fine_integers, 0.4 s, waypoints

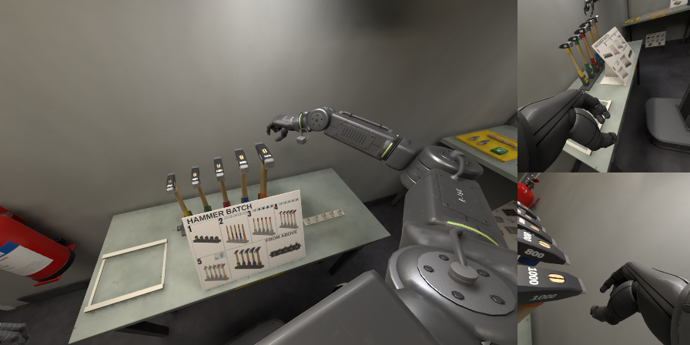R 626 -333 396, 42 13 -90, 75 50 43, 15, tips 13 20 104, 13 59 105, 5 37 63, -8 34 56, -18 32 50. L 341 443 236, -34 -18 -92, -57 82 4, 23, tips 13 -21 105, 20 -58 105, 5 -57 105, -8 -34 55, -18 -33 49. Base. Head -25 44. Camera 127 -35 760, 65 -31 -70, -43 -90 0
62598,-33287,39556,13543,24381,4716,1486,1278,2033,10424,1319,5889,10532,511,3670,6285,-801,3357,5579,-1822,3233,4991,34083,44256,23632,8311,-26272,1041,2340,1280,-2145,10475,1960,-5755,10540,524,-5734,10525,-842,-3407,5504,-1818,-3343,4939,0,0,0,-4406,7695

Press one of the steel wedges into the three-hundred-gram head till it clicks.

58445,-42721,27180,16573,21994,4516,1502,1286,2035,10428,1311,5903,10531,511,3645,6240,-802,3360,5600,-1810,3227,4987,34088,44262,23622,8308,-26272,1034,2420,1272,-2153,10474,1959,-5769,10543,522,-5663,10522,-846,-3434,5487,-1797,-3349,4896,-2,16,-2,-4404,7695
